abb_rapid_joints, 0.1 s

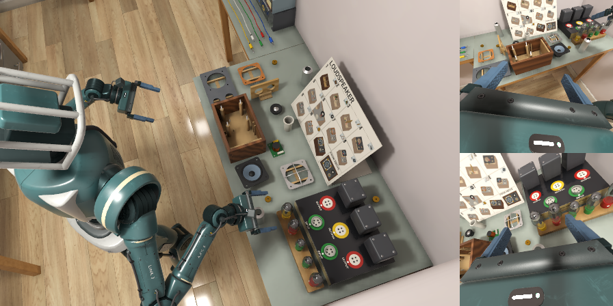R joints -47 32 31 139 3 -60 -119, 306 -484 213, 65 -49 -58, -67 -73 -13, 110. L joints 7 34 -18 139 -126 65 -23, 385 71 304, 48 -74 -48, -88 -43 -21, 110. Torso joints 480. Base. Camera 8 -662 1351, 32 32 -89, 58 -81 -9
T_ROB_R: MoveAbsJ [-47.1,31.6,30.7,138.7,3.2,-59.7,-118.8], vmax, fine, tool0;
T_ROB_R: g_MoveTo 110.0;
T_ROB_L: MoveAbsJ [7.3,33.8,-17.8,138.8,-125.6,65.1,-23.2], vmax, fine, tool0;
T_ROB_L: g_MoveTo 110.0;
Set_torso [479.8];
Set_base [0.0,0.0,0.0];

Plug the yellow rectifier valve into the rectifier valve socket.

T_ROB_R: MoveAbsJ [-48.4,28.2,31.8,139.1,-0.8,-59.5,-122.8], vmax, fine, tool0;
T_ROB_L: MoveAbsJ [7.4,33.8,-17.8,138.9,-125.6,65.3,-23.1], vmax, fine, tool0;
Set_torso [478.9];
Set_base [-0.2,0.1,0.0];
